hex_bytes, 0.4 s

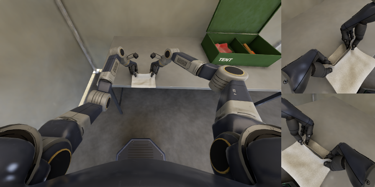R 86 552 534, -26 91 -32, -26 25 93, 0, tips 15 38 125, 21 51 126, 4 50 126, -13 48 121, -28 49 109. L -38 552 534, 24 91 -34, -34 -26 -91, 0, tips 15 -39 125, 23 -51 126, 4 -50 126, -13 -47 122, -28 -50 109. Base. Head 0 57. Camera 584, 0 84 54, 100 0 0

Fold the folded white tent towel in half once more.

7FA85A7E4800800800E1F7F96BF84A8069298267FE8ED81E80088C7F27FE8A98037FF7A47E7800800800E067E793D8418066E48247FC70A8188007517FE80075A7FF800800800800800
